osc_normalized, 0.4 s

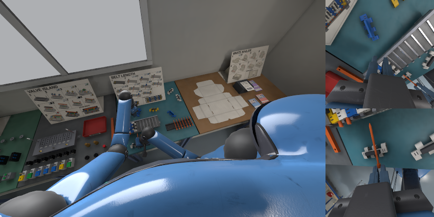R 313 89 55, 0 39 -92, 1 -92 -39, 6. L 547 85 108, 0 0 -100, -85 -53 0, 15. Base. Camera 97 -19 848, 51 -14 -85, -27 -96 0

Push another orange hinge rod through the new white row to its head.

[0.114, 0.138, -0.040, 0.035, 0.005, 0.001, 1.00, 0.000, 0.000, 0.000, 0.001, 0.003, -0.011, 0.69, 0.000, 0.000, 0.000]
